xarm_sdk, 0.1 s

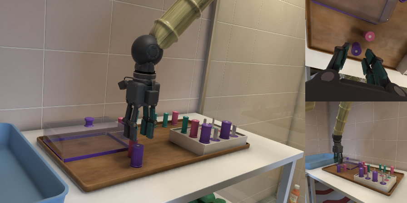R 646 55 109, 0 -1 -100, -12 -99 1, 46. Camera 96 612 372, 66 -72 -21, -72 -69 11
arm.set_servo_cartesian([646.0, 54.6, 109.1, 179.6, -0.2, -7.0])
arm.set_gripper_position(353)

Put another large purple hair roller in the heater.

arm.set_servo_cartesian([646.3, 54.6, 106.9, 179.9, -0.5, -7.0])
